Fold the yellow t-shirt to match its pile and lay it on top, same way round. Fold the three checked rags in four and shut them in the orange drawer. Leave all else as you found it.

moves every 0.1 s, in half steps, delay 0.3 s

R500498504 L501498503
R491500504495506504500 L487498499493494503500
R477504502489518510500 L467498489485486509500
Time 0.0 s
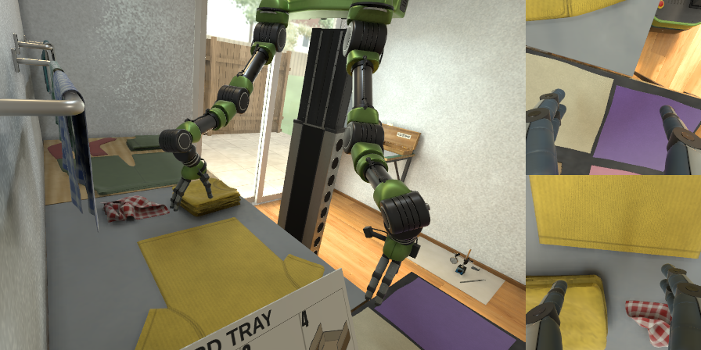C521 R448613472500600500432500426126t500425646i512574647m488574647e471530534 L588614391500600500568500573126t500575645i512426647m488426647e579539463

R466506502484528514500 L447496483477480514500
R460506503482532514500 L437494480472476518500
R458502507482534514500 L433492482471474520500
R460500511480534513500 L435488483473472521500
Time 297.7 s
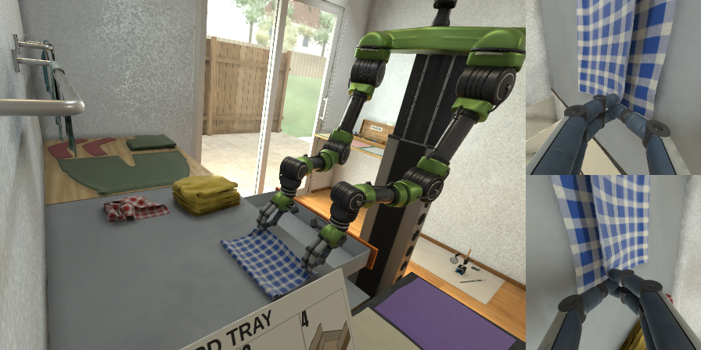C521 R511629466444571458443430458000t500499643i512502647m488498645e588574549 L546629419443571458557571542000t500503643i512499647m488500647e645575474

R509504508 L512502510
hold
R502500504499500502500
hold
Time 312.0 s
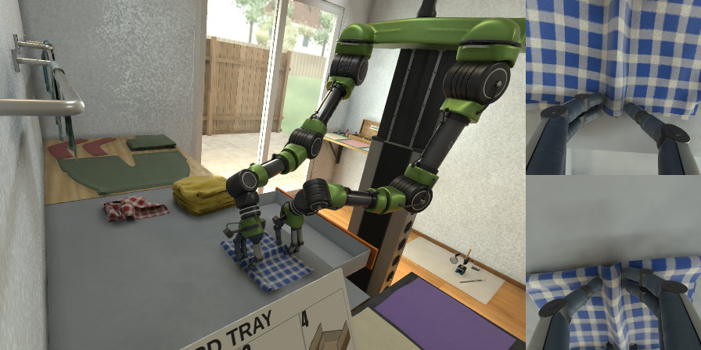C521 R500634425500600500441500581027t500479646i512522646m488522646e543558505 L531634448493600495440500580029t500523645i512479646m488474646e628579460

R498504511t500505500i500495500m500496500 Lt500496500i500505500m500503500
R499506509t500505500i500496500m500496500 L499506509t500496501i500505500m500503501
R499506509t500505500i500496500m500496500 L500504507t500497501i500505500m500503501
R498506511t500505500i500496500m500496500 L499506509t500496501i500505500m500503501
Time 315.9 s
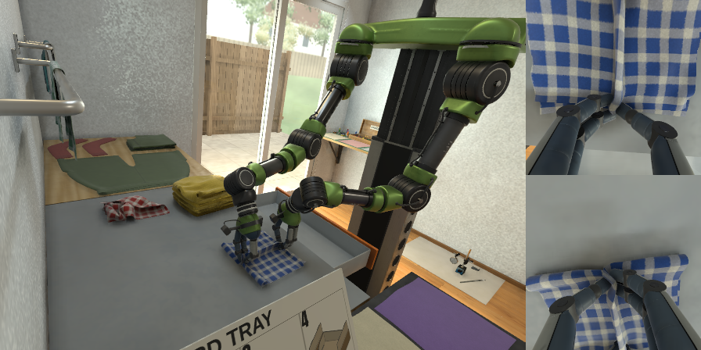C521 R499634428500600500441500580000t500489644i512503646m488504646e543560506 L529634450493600495440500580000t500510644i512493646m488498645e627579461

R503456507497500505500 L502456504498500503500t500475485i500522488
R504456505497500505500m500477486 L502458504495500504500
R502458504497500505500 L502456504
R502458504497500505500 L500458504498500503500
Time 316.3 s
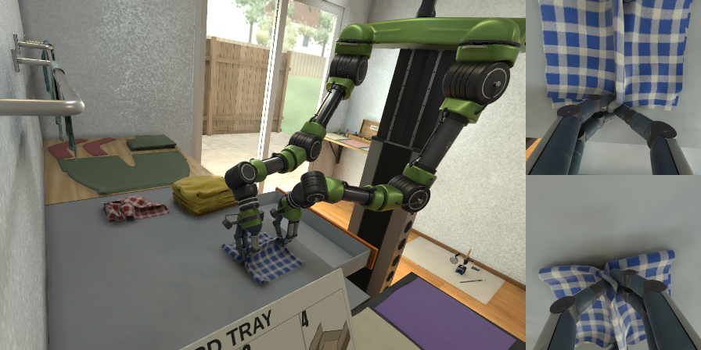C521 R499628429499600498441501580000t500490644i512503646m488503646e545563509 L528628450492600495441500581000t500508643i512494646m488499645e627579461

R501458503 L501458506498500503500
R502458504497500505500 L500458504497500505500
R502458504497500505500 L502456504
R502456504497500505500 L502458504498500503500
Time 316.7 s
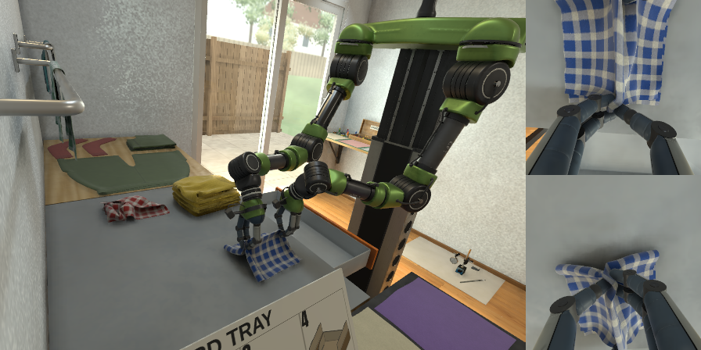C521 R499621429496600497440500580000t500490644i512503646m488503646e547565511 L528621451490599493441500580000t500508643i512494646m488498645e627579461

R501456506495500504500 L503458507495500504500
R503458507494500506500 L503458507495500504500
R504460509494500506500 L504458509494500506500
R504458509496500507500 L504458509496500507500
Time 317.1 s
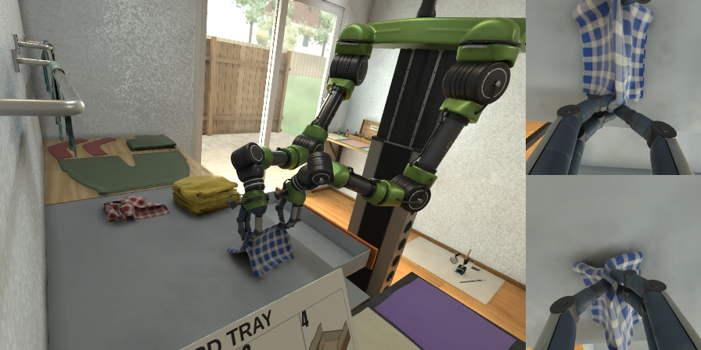C521 R499614430493600495440500580000t500490644i512503646m488503646e548566513 L528614451487599491441500580000t500508643i512494646m488498645e628579462

R504458509496500507500 L505458510496500507500
R504458509495500508500 L506460509496500507500
R505458510495500508500 L506460509497500505500
R504460509496500507500 L504462509497500505500
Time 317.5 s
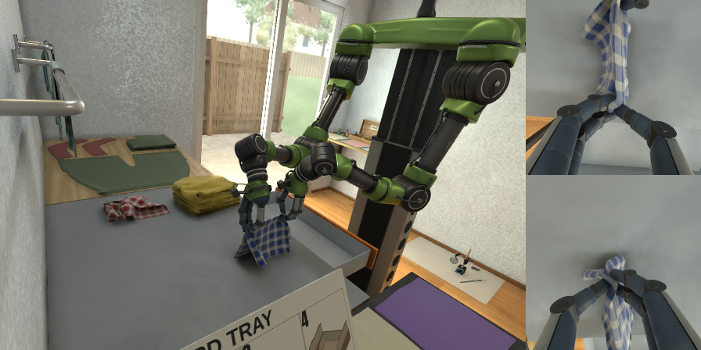C521 R499607431489599491440501580000t500490644i512503646m488503646e550568515 L528607452484598488441500580000t500508643i512494646m488499645e628579462

R503472507497500505500 L503470507
hold
R502496501
L502498501
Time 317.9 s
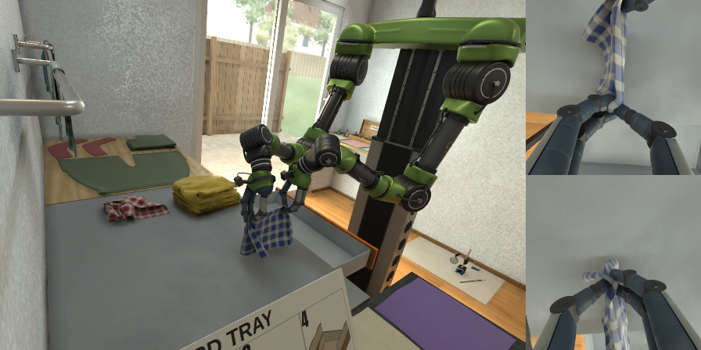C521 R500601432485598489440500580000t500490644i512503646m488503646e551569516 L529601454481597486441500580000t500508643i512494646m488499645e628580463

hold
R502498501
hold
hold
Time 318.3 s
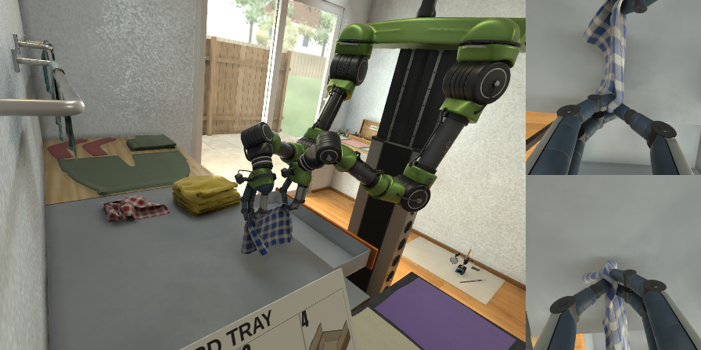C521 R500600432485598488440500580000t500490644i512503646m488503646e552569516 L529600454481597486441500580000t500508643i512494646m488499645e628579463

hold
hold
hold
hold
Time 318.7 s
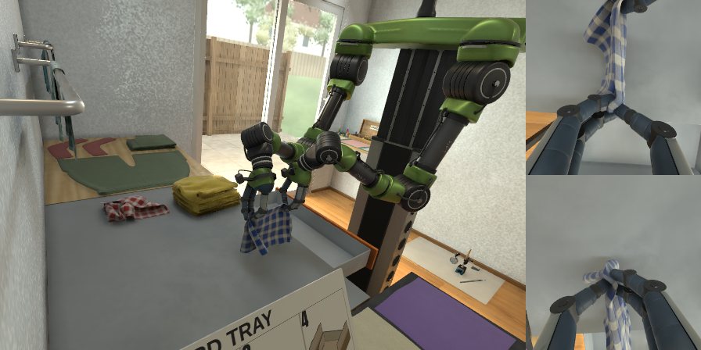C521 R500600432485598488440500580000t500490644i512503646m488503646e552569516 L529600454481597486441500580000t500508643i512494646m488499645e628579463

hold
hold
hold
hold
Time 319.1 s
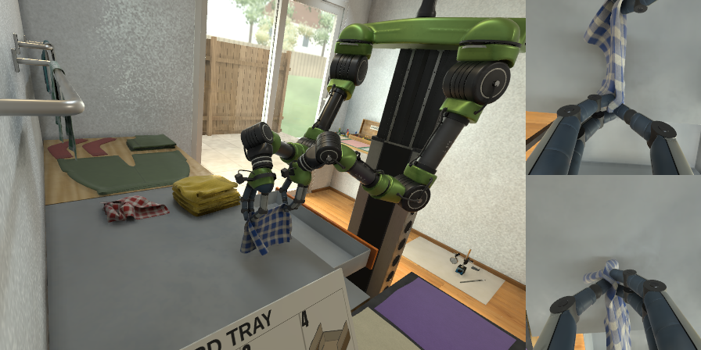C521 R500600432485598489440500580000t500490644i512503646m488503646e552569516 L529600454481597486441500580000t500508643i512494646m488499645e628579463

hold
hold
hold
hold
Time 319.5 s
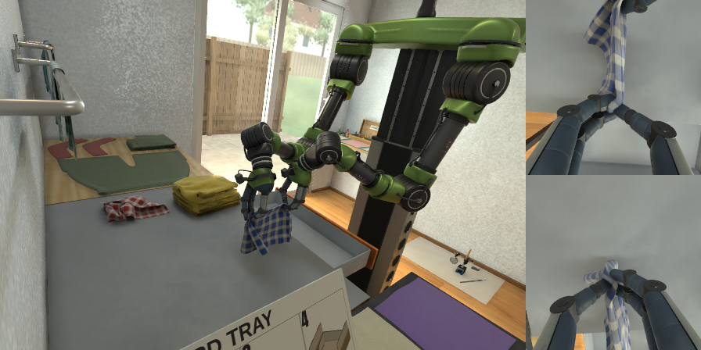C521 R500600432485598488440500580000t500490644i512503646m488503646e552569516 L529600454481597486441500580000t500508643i512494646m488499645e628579463

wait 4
R521500508499500502500 L522500509498500503500
R540502516498500503500 L542502517
R557502522 L556504523495500504500
R562502525497500505500 L561502524
R562502525497500505500 L561502527497502505500
R561504524 L561504524
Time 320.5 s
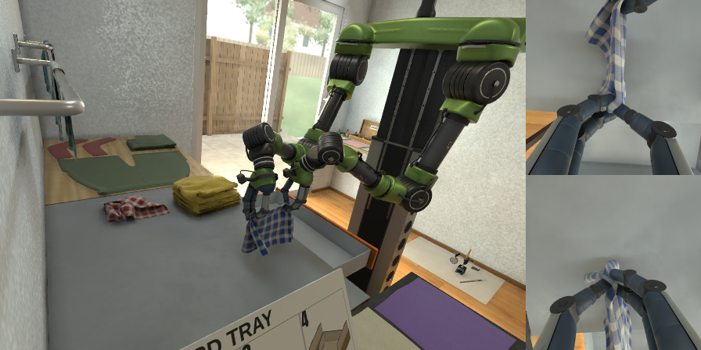C521 R503601434484598488440500580000t500490644i512503646m488503646e555572519 L532600455480597486440500580000t500508643i512494646m488499645e634581464

R559504523496500502500 L561504524498500503500
R561506524496500502500 L561504524496500502500
R561506524495500504500 L560504526495500504500
R562504525497500505500 L560504526
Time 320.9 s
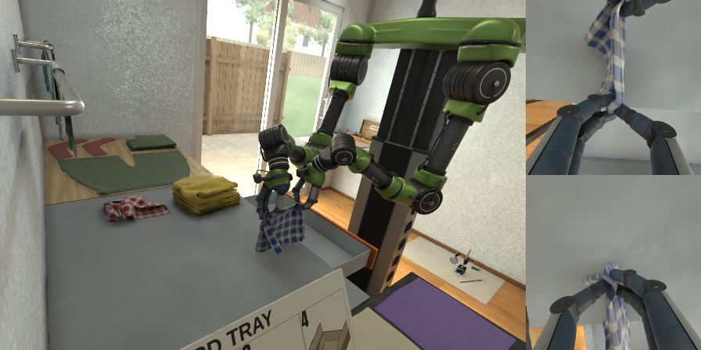C521 R513601438482597486440500580000t500490644i512503646m488503646e563576526 L542601459477596484441500581000t500508643i512494646m488499645e645582466

R562504525497500505500 L561504524498500503500
R561504524 L561504524498500503500
R561504524498500503500 L561504524497500505500
R560504526498500503500 L560504526
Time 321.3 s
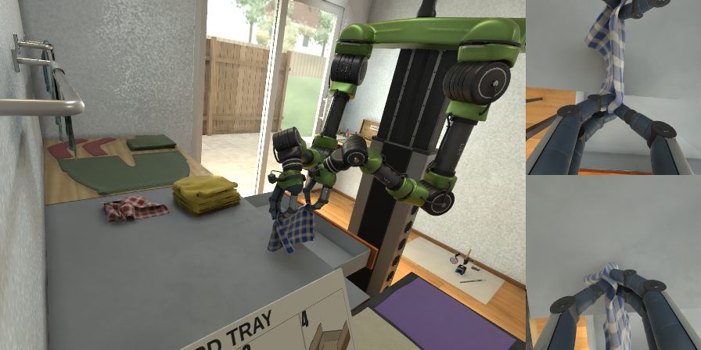C521 R523602442479597484440500580000t500490644i512503646m488503646e570579533 L552602463476595482441500581000t500508643i512494646m488499645e657583468

R560504526497500505500 L560504526497500505500
R561504524 L561504524
R561504524497502505500 L562504525498500503500
R561504524 L561504524498500503500
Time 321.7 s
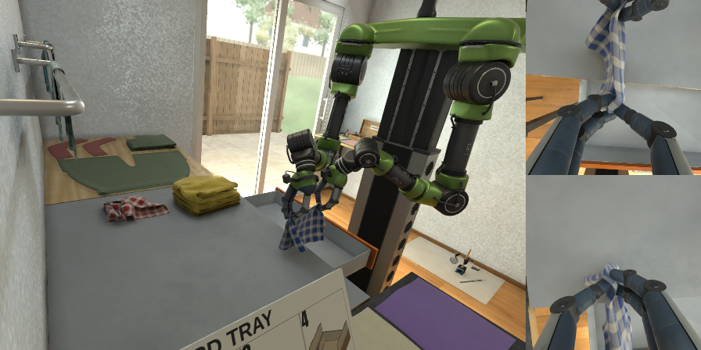C521 R533603445477596483440500580000t500490644i512503646m488503646e576581540 L562603467474594481441500581000t500508643i512494646m488499645e669581468

R560504526495500504500 L560504526495500504500
R560504526495500504500 L560504526
R560504526 L561504524495500504500
R561504524497500505500 L561504524
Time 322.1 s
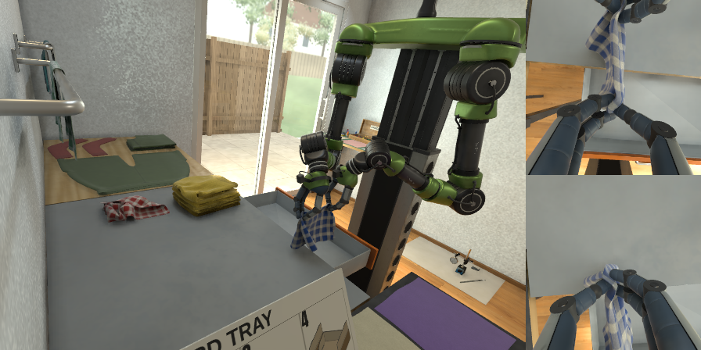C521 R543604449475595482441500581000t500490644i512503646m488503646e581582548 L572604470472594479441500581000t500508643i512494646m488499645e682578466

R561504524 L560506526498500503500
R558508525497500505500 L558506525498500503500
R548516521 L550516522498502503500
R537528516 L539526517498502503500
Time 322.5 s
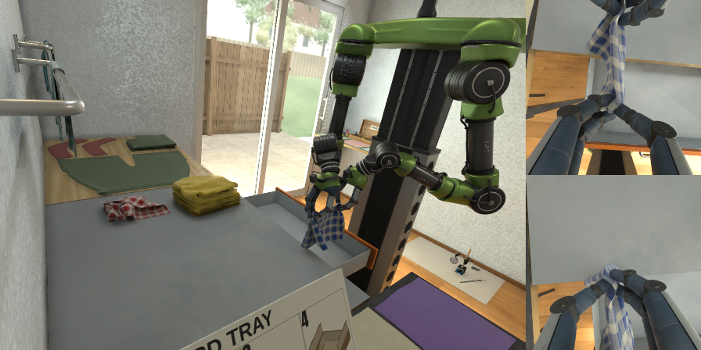C521 R553604453472594480441500581000t500490644i512503646m488503646e584583556 L582604474470593477441501580000t500508643i512494646m488499645e693573461

R529536514497500501500 L531536515
R526542514 L526540514499500502500
R525542513 L526542514
R525544513499500502500 L525542513499500502500
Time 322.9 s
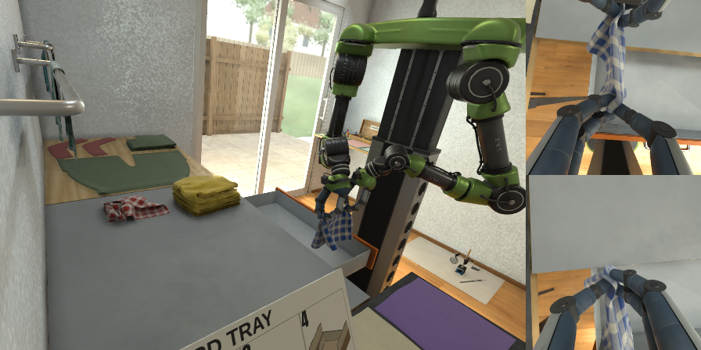C521 R561607456470593479441500581000t500490644i512503646m488503646e585582563 L590608478468592476441500581000t500507643i512494646m488499645e701568453

R518546509 L518546509
R508550505 L510550506499500502500
R501554503 L505554503
R499554502 L501554503
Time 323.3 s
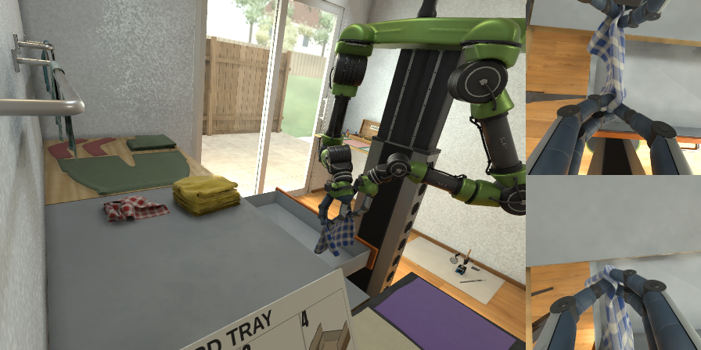C521 R566614458470593478441500581000t500490644i512503646m488503646e585581568 L594615479467591476441501581000t500507643i512494646m488499645e703565447

R499556502 L499554502
R499556502 L499554502
R499556502 L501554503
R499552502 L502552501
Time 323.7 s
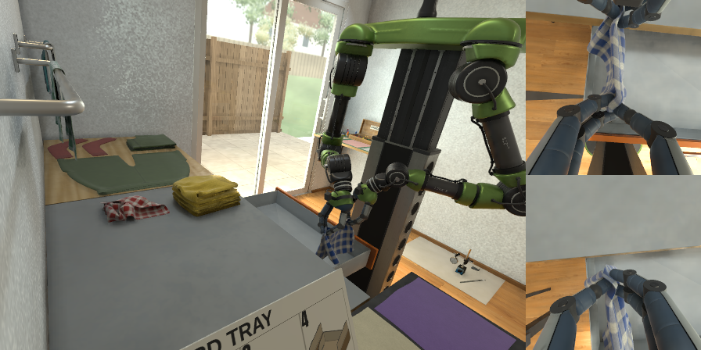C521 R566624459470593478441500581000t500490644i512503646m488503646e586581570 L595624480467591475441501581000t500507643i512494646m488499645e702565446

R499536502 L501536503
hold
hold
hold
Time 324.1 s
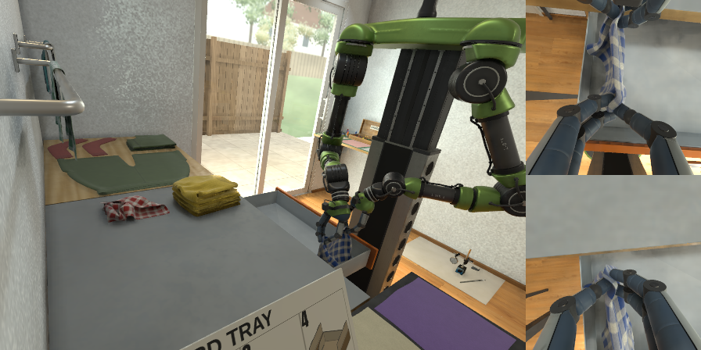C521 R566633459470593478441500581000t500490644i512503646m488503646e586581570 L595633480467591475441501581000t500507643i512494646m488499645e701566446

hold
R500500500
hold
hold
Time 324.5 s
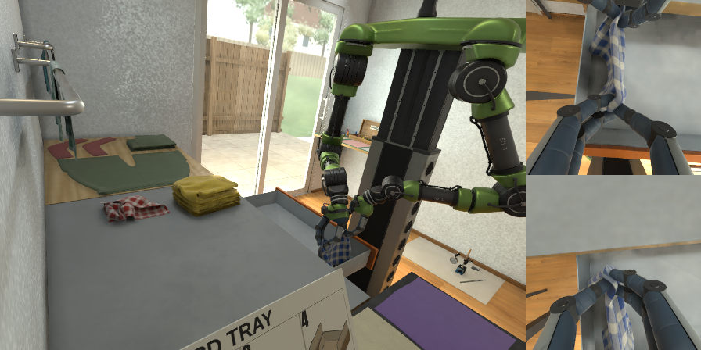C521 R566634459470593478441500581000t500490644i512503646m488503646e586581571 L595634480467591475441500581000t500507643i512494646m488499645e701566446

hold
hold
hold
L502500501
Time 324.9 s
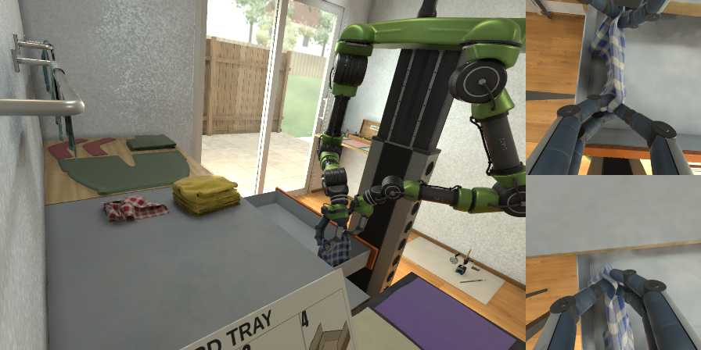C521 R566634459470593478441500581000t500490644i512503646m488503646e586581570 L595634480467591475441500581000t500507643i512494646m488499645e701566446

hold
hold
hold
hold
hold
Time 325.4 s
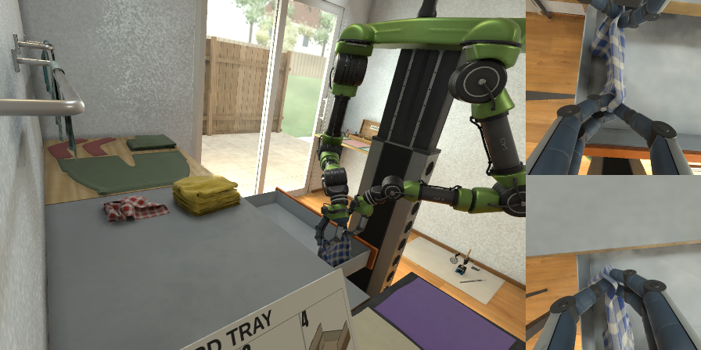C521 R566634459470593478441500581000t500490644i512503646m488503646e586581570 L595634480467591475441500581000t500507643i512494646m488499645e701566446

R496506502498500499500 L496504502
R493514503497500498500 L493510503499500497500
R490518505495500497500 L491516506499500494500
R489520507495500497500 L491518506497500493500
R488518511492500495500 L491518511495500492500
R488518516490500494500 L488516516491500492500
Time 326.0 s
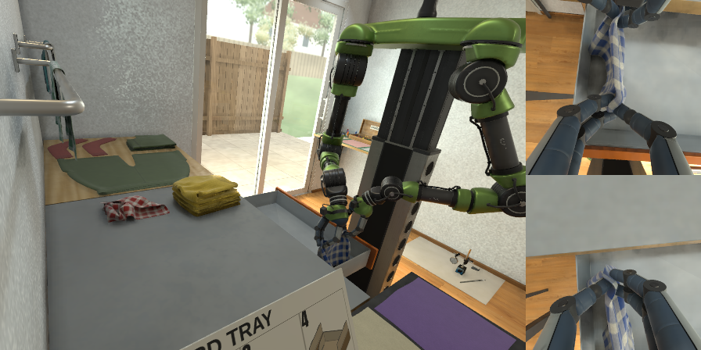C521 R565636459471593477441502581000t500490644i512503646m488503646e586581571 L594636480468592475441501581000t500507643i512494646m488499645e700567447

R487516518488500493500 L486514519489500491500
R486516519488500493500 L486514522488500493500
R486514519488500493500 L487512520488500493500
R484514521488500493500 L487514520488500493500
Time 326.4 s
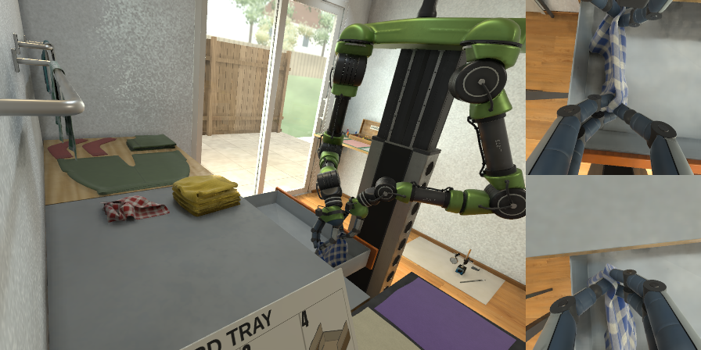C521 R563639461474592472441508580000t500490644i512503646m488503646e588580574 L592639482472592471441507580000t500507643i512494646m488499645e694570447

R483516523488500493500 L484514521489500491500
R483518523486500491500 L483516523488500490500
R482518524488500490500 L481516526488500490500
R482518524488500490500 L481516526488500490500
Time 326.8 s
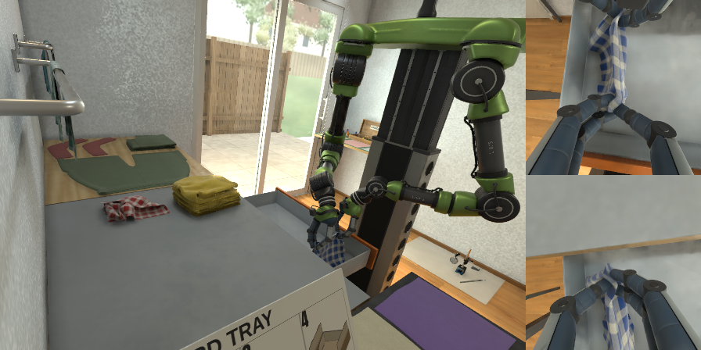C521 R561641464479591466441516579000t500490644i512503646m488503646e592579577 L590641485477591465442515580000t500507643i512494646m488499645e686574447

R482518524488500490500 L483516527488500490500
R482518524486500491500 L484516525489498488500
R482518524486500491500 L484518525487500487500
R482518524486500491500 L482518524486500489500
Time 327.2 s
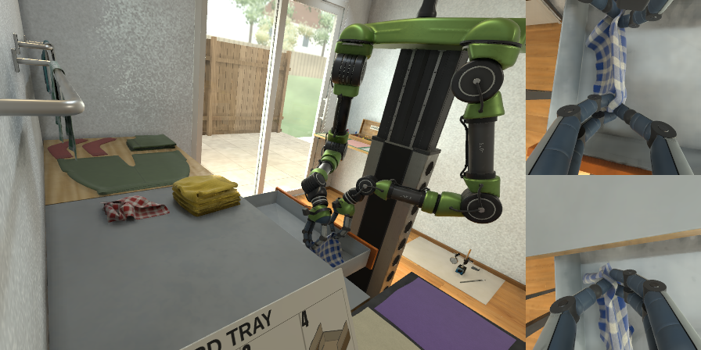C521 R558644468484590459442525578000t500490644i512503646m488503646e596578578 L587644489482589459443525578000t500507643i512494646m488499645e677578450

R482518524485502490500 L482518524488500490500
R482518524486502489500 L484516525488500490500
R482518524488500490500 L482516524488500490500
R482516522488500493500 L484514525489500491500
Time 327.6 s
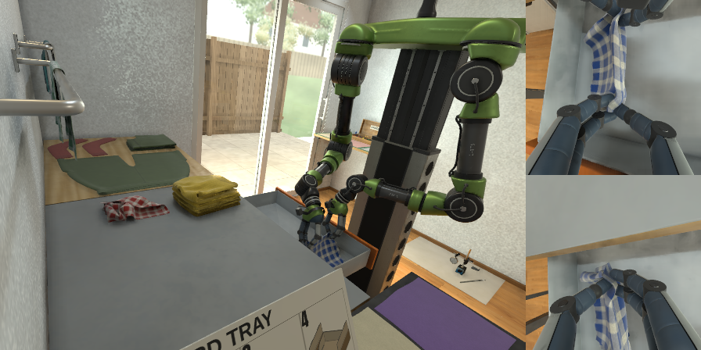C521 R555647472489587452444535575000t500490644i512503646m488503646e601578577 L584648493488587452444534576000t500507643i512494646m488499645e668580455

R483516523488500493500 L484516525489500491500
R483516523488500493500 L484516525489500491500
R483516523489500491500 L482516524489500491500
R482516524489500491500 L482514524488500493500
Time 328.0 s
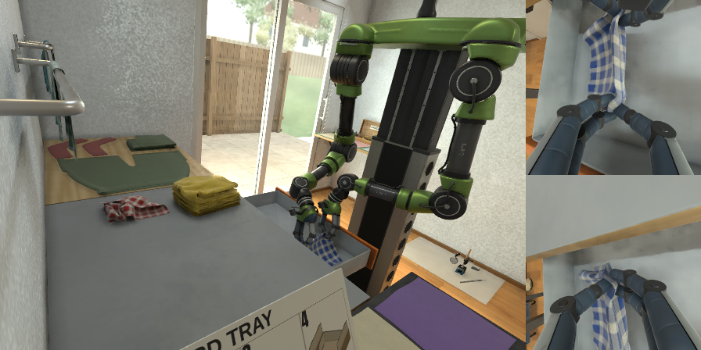C521 R552650476493584445446543572000t500490644i512503646m488503646e604578574 L581650497493584446446543573000t500507643i512494646m488499645e660582461

R482516524489500491500 L482514524488500493500
R483516523488500493500 L484516525488500493500
R483518523488500493500 L484516525489500491500
R484516521490500494500 L485514524491500492500
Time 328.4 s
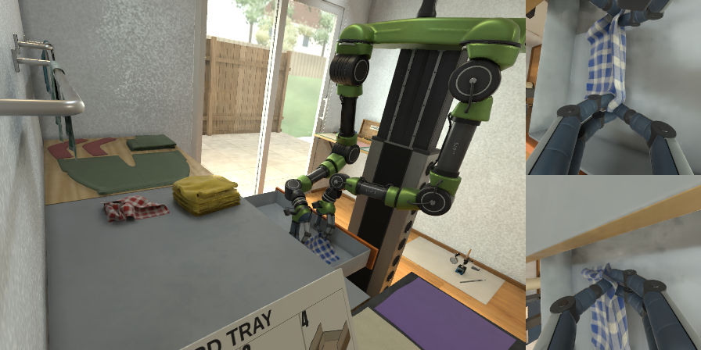C521 R549653480498580440449551569000t500490644i512503646m488503646e605579569 L578653501497580440449550570000t500507643i512494646m488499645e653583467

R488512516494500494500 L489508517494500494500
L495504508497500498500
R499500502498502499500
L502500501
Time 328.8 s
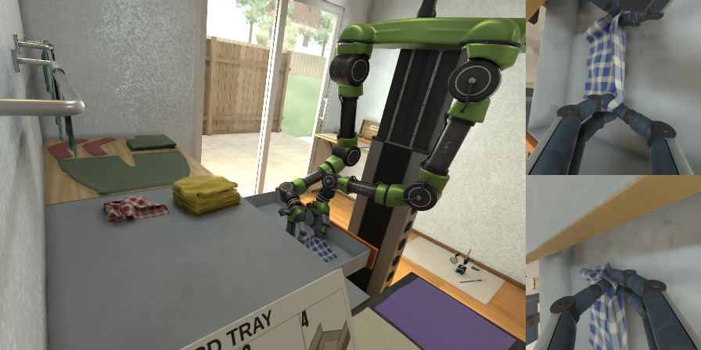C521 R547656483501576435451557566000t500490644i512503646m488503646e604580564 L575655504501576436451557566000t500507643i512493646m488499645e646582473

hold
R501500498500500500500
R500500500
hold
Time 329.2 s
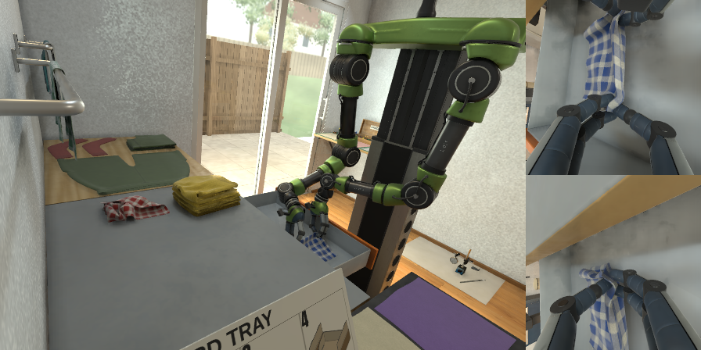C521 R547656484501576434452558566000t500490644i512503646m488503646e604580564 L575656505501576435451557566000t500507643i512493646m488499645e645582473

hold
Rt500525485i500480489m500481488 Lt500478487i500519489m500517489
Rt500511494i500495496m500495496 Lt500492495i500506495m500502496
Rt500493500i500512500m500513500 Lt500509502i500490500m500485501
Rt500486502i500518501m500519501 Lt500516503i500485501m500481502
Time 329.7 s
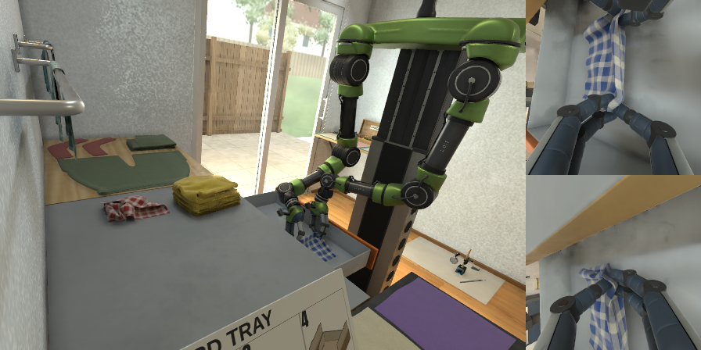C521 R546656484502576435452558566000t500490644i512503646m488503646e604580564 L575656505501576435451557566000t500507643i512493646m488499645e645582473

Rt500484503i500519501m500520501 Lt500519504i500485501m500478502
Rt500489502i500513501m500513501 Lt500512502m500487501
Rt500496500i500505500m500504500 Lt500504500i500496500m500495500
hold
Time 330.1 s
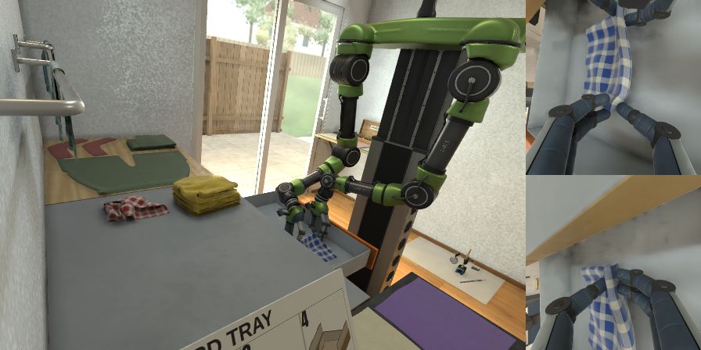C521 R546656484501576435452558566021t500480645i512518646m488518646e604580564 L575656505501576435451557566020t500520645i512481646m488483646e645582473

Rt500501500i500499500 Lt500499500i500501500
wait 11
R501500498 L501500498
hold
hold
hold
R499496502508498503500 L500496504506498501500
R494492506513498506500 L496490507513498506500
R490488508519496507500 L494488510517498506500
